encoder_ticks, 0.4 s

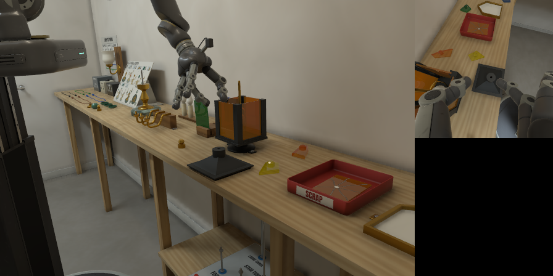R joints -38 39 -3 122 -86 45 -135, 541 124 207, 44 -46 -78, -69 -73 4, 54, tips 0 -40 176, 30 123 159, 0 38 178, -30 124 157. Torso joints 922. Base. Camera 565 -871 382, -5 96 -29, 100 3 -6
1621,2496,2014,3437,1068,2555,510,54,0,-40,176,30,123,159,0,38,178,-30,124,157,922,0,0,2048

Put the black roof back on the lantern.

1480,2582,1862,3567,666,2508,946,56,0,-41,175,30,125,156,0,39,178,-30,124,157,923,0,0,2048
